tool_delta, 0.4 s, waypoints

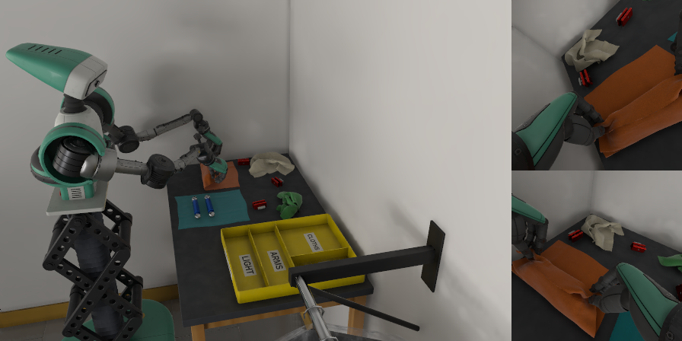R -205 1023 1892, -25 91 32, 92 12 36, 0, tips 16 40 125, 23 51 126, 4 50 126, -13 47 122, -27 49 109. L -236 1022 2075, -24 97 -5, -95 -24 -19, 0, tips 15 -38 125, 21 -51 126, 4 -50 126, -12 -46 122, -28 -49 109. Base. Camera 1069, -1 47 88, 100 3 0

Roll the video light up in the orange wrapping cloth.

R498500505500500500500t501521491i497488495m501494497r500500500l500500500 L501500505499500500500t502480492i499510496m500508496r500500500l500500500 B500500500
